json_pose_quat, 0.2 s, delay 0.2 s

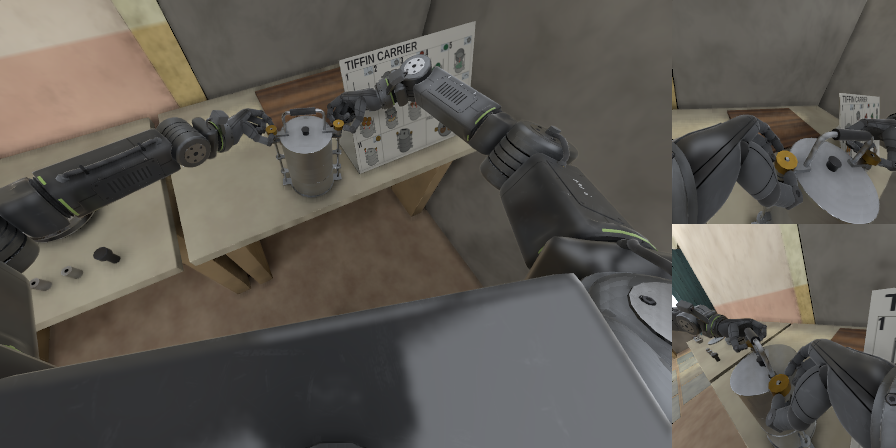R 587 -96 193, -53 66 -54, 78 62 0, 16, tips 13 19 91, 14 59 91, 5 36 63, -8 34 55, -18 33 50. L 600 52 193, 0 -84 -54, -100 0 0, 17, tips 13 -18 91, 14 -58 91, 5 -36 62, -8 -34 56, -18 -33 50. Base. Camera 117 -11 616, 45 -8 -89, -17 -98 0
{"right": {"position": [0.587, -0.096, 0.193], "rotation": [0.433, -0.381, -0.791, -0.206], "gripper": 0.016, "thumb": [0.013, 0.019, 0.091], "index": [0.014, 0.059, 0.091], "middle": [0.005, 0.036, 0.063], "ring": [-0.008, 0.034, 0.055], "little": [-0.018, 0.033, 0.050]}, "left": {"position": [0.600, 0.052, 0.193], "rotation": [0.338, 0.620, -0.622, 0.339], "gripper": 0.017, "thumb": [0.013, -0.018, 0.091], "index": [0.014, -0.058, 0.091], "middle": [0.005, -0.036, 0.062], "ring": [-0.008, -0.034, 0.056], "little": [-0.018, -0.033, 0.050]}, "base": [0.000, 0.000, 0.000]}

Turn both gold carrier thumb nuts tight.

{"right": {"position": [0.585, -0.094, 0.192], "rotation": [0.422, -0.417, -0.773, -0.226], "gripper": 0.013, "thumb": [0.014, 0.019, 0.091], "index": [0.015, 0.051, 0.091], "middle": [0.005, 0.036, 0.062]}, "left": {"position": [0.600, 0.053, 0.192], "rotation": [0.352, 0.593, -0.652, 0.315], "gripper": 0.013, "thumb": [0.014, -0.018, 0.091], "index": [0.015, -0.051, 0.092], "ring": [-0.008, -0.034, 0.055]}}
